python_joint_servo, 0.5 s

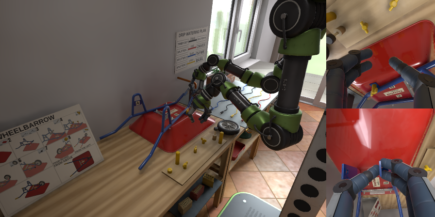R joints -6 12 94 14 -64 -167, 606 -88 175, 0 37 -93, -100 0 0, 0, tips 0 -7 144, 12 7 146, -12 6 145. L joints -23 -14 122 -39 -87 -104, 421 153 158, 18 -8 -98, 57 82 4, 27, tips 0 23 146, 12 -22 146, -12 -21 147. Torso joints 717. Base. Camera -59 967 730, 58 -66 -48, -75 -66 1
right.servo_j([-0.109, 0.216, 1.646, 0.241, -1.119, -2.916])
right.gripper.move(0.000)
right.move_thumb(0.000, -0.007, 0.144)
right.move_index(0.012, 0.007, 0.146)
right.move_middle(-0.012, 0.006, 0.145)
left.servo_j([-0.399, -0.252, 2.132, -0.680, -1.525, -1.807])
left.gripper.move(0.027)
left.move_thumb(0.000, 0.023, 0.146)
left.move_index(0.012, -0.022, 0.146)
left.move_middle(-0.012, -0.021, 0.147)
torso.move(0.717)
base.move(0.000, 0.000, 0.000)

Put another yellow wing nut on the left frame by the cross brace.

right.servo_j([-0.110, 0.216, 1.646, 0.242, -1.117, -2.916])
right.move_thumb(0.000, 0.020, 0.128)
right.move_index(0.012, -0.017, 0.132)
right.move_middle(-0.012, -0.018, 0.131)
left.servo_j([-0.628, -0.349, 1.996, -0.784, -1.721, -1.031])
left.move_index(0.012, -0.021, 0.146)
